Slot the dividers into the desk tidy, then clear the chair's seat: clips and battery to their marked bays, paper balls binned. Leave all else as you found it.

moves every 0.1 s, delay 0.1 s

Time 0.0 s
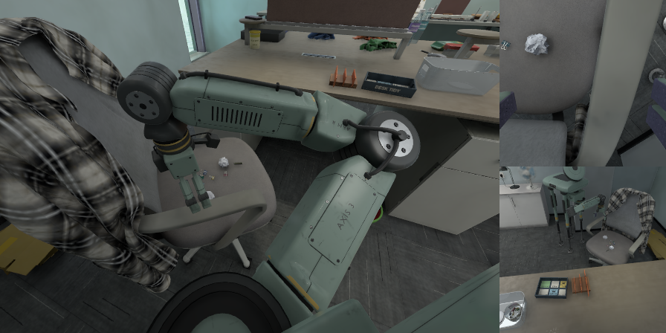C546 R466590321502600506544505410120e552549311

hold
R500499500
R500495500e500495500
R500489500e500489500
R500484500e500483500
R500480500e500480500
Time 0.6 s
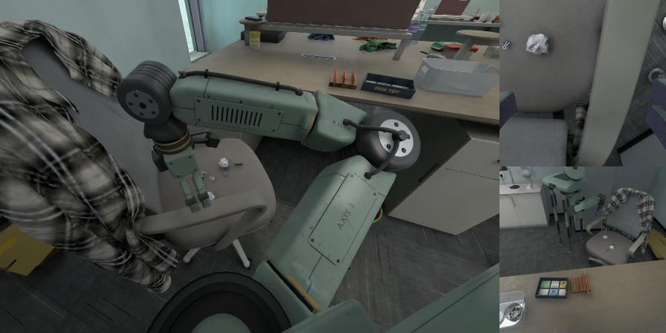C546 R466590321502600506544505410120e552549311

R500476500e499477500
R500473500e499477500
R500476500e499478500
R500479500e500479500
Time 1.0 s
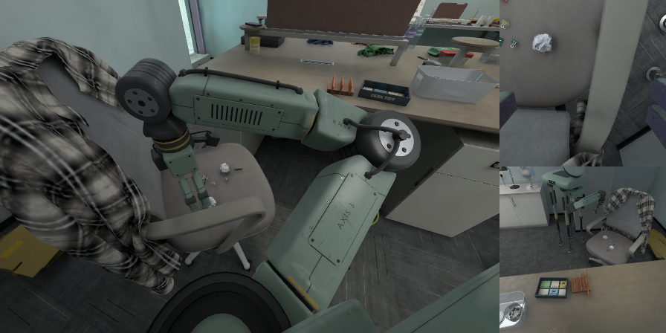C546 R466588321502600506544505410120e552547311

R500480500e500479500
R500479500e500479500
R500479500e500479500
R500478500e500479500
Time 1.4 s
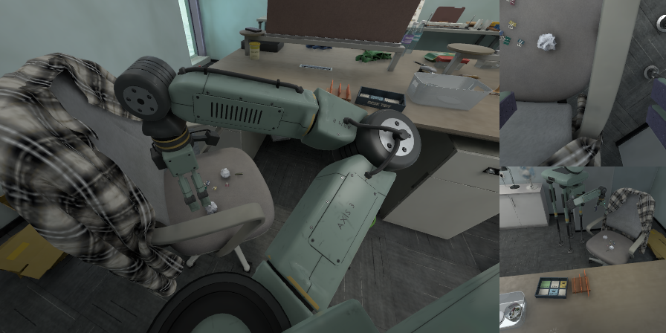C546 R466588321502600506544505410120e552547311

R500480500e500480500
R500481500e500480500
R500482500e500480500
R500480500e500480500
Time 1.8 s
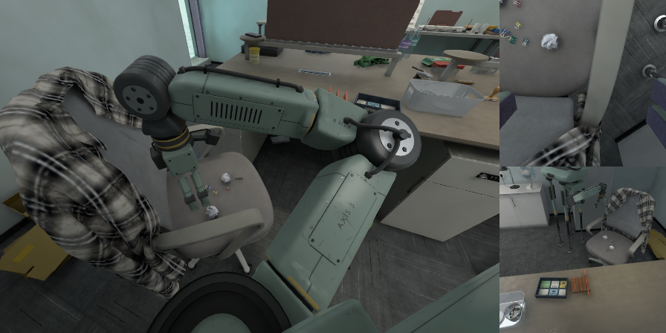C546 R466588321502600506544505410120e552547311

R500480500e500480500
R500479500e500480500
R500481500e500480500
R500480500e500480500
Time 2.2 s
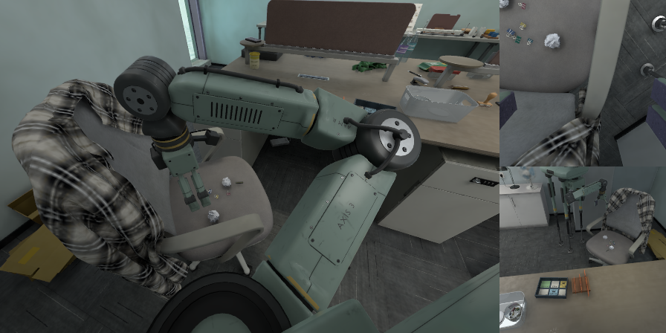C546 R466588321502600506544505410120e552547311

R500481500e500481500
R500480500e500481500
R500482500e500481500
R500480500e500480500
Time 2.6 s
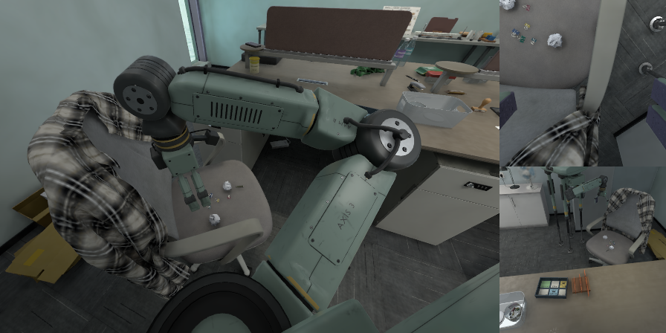C546 R466588321502600506544505410120e552547311

R500481500e500481500
R500485500e501483501
R500491500e501487501
hold
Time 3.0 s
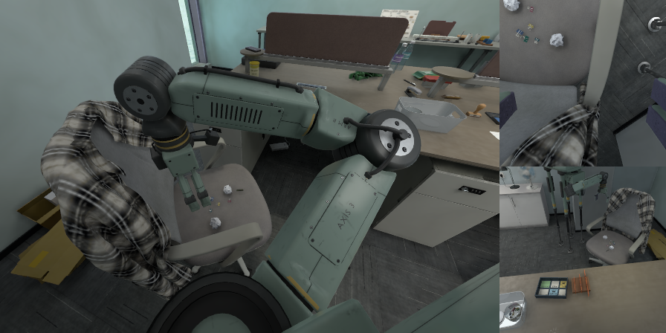C546 R466589321502600506544505410120e552548311

hold
hold
hold
hold
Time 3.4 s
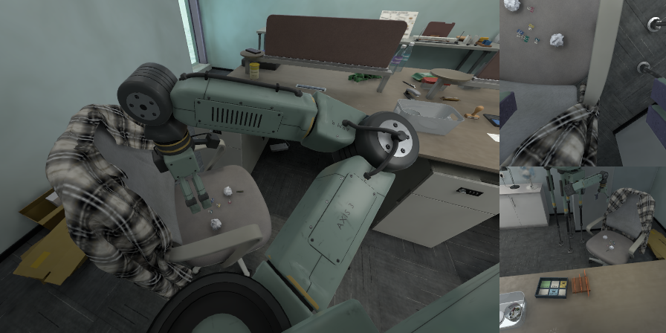C546 R466590321502600506544505410120e552549311

R502499506502499500460
R505499513505497501460
R509499524509494502460
R512499532513493502460e517502484
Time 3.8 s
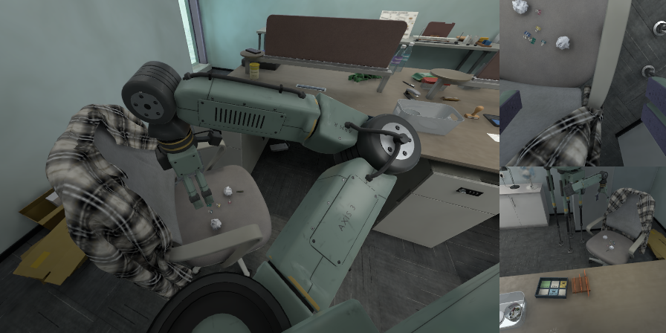C546 R468590326500599513548511413105e555551310

R514498538515492502460e520496477
R515497540516491502464e519502479
R516497541516490501500e517512485
R518498541515491499500e517516487
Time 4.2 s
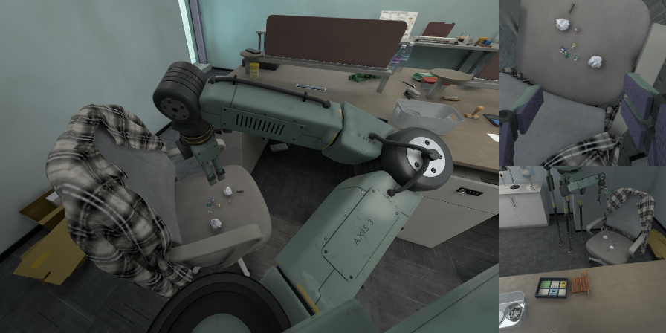C546 R474589343495594534558530424069e562553302

R524498541512491496500e514514488
R529498540508490494500e512513489
R535497540505490492500e510508489
R539498539503490490500e509504489
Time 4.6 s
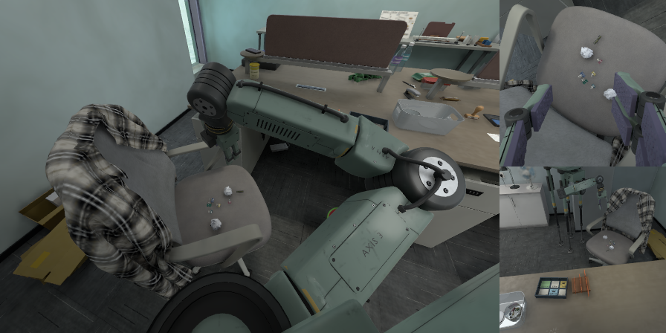C546 R486588360496590544570534437060e567558297

R540498539502491490500
R539498540501493491500
R536499543500495491500
R532499545500496492500e494497508
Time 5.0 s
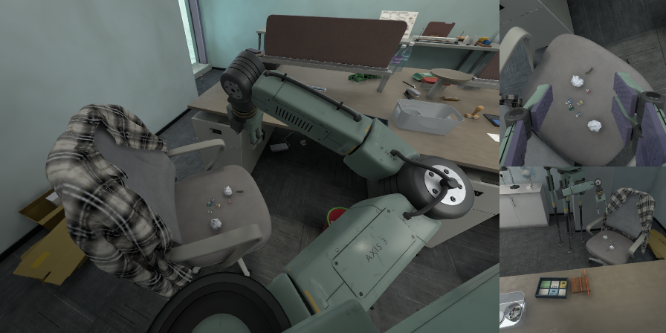C546 R502587377503589545580525446060e568560297

R530499545499496493500e492495510
R532498547499496493500e489494513
R531498547499496493500e487494515
R531499547499497492500e484498519
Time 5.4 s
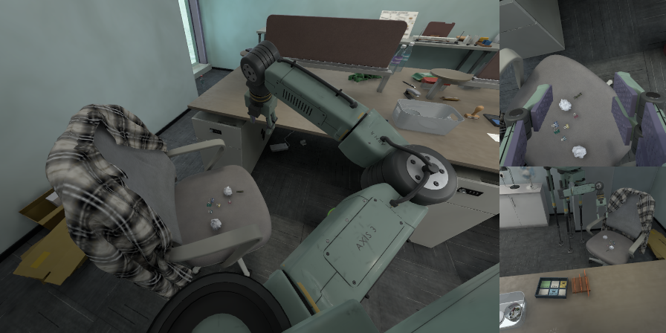C546 R516587398510590543586514451060e564558302

R531499547499497492500e482503522
R530499546499496493500e480502523
R529499545499496493500e478498522
R526498541499497494500e476496521
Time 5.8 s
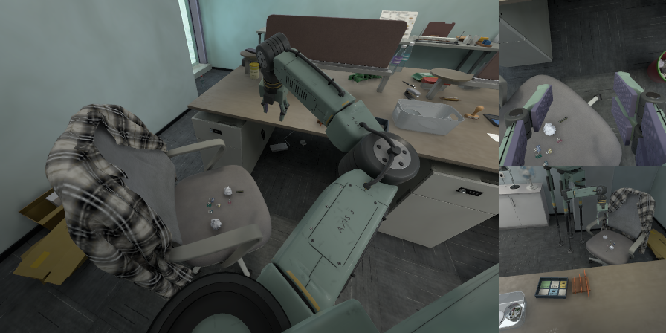C546 R528587415516590541589505455060e555558312

R521498532500498495500
R513499521500499497500
R506499510501499498500
hold
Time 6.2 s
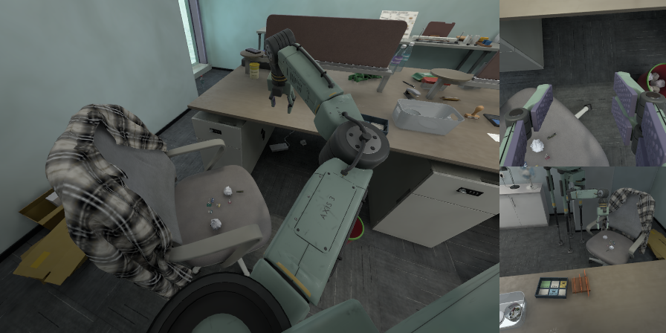C546 R534587424519589541590500457060e549557317

hold
hold
R500500501
B501498500
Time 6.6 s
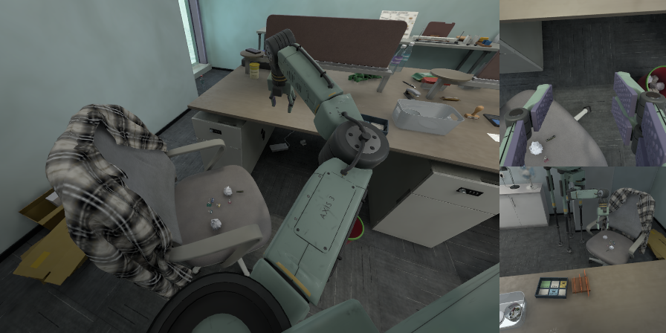C546 R534587425519589541590500457060e549557317

B501495500
B502491501
B504487501
B505484501
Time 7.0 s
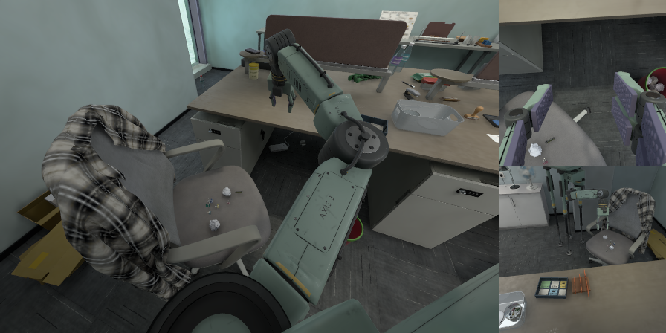C546 R534586425519589541590500457060e549557317

B506480501
B506476502
B507473502
B508471502
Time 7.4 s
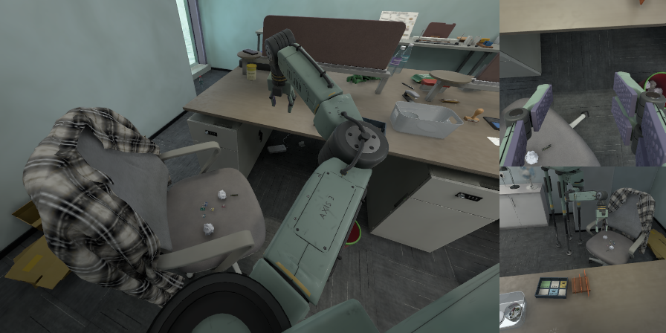C546 R534587425519589541590500457060e549557317

B510468503
B510465503
B511463503
B511460503
